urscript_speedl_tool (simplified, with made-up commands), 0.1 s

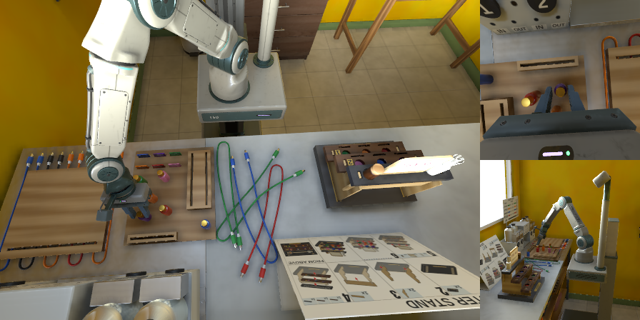R -299 662 108, 2 94 -35, -100 0 -7, 30. Base. Camera 740, 1 92 40, 100 -1 0

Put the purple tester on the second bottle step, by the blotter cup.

speedl(in_tool([0.000, -0.001, 0.005, 0.00, 0.00, 0.00]), a=5)
rq_move(254)
set_base([0.000, 0.000, 0.00])
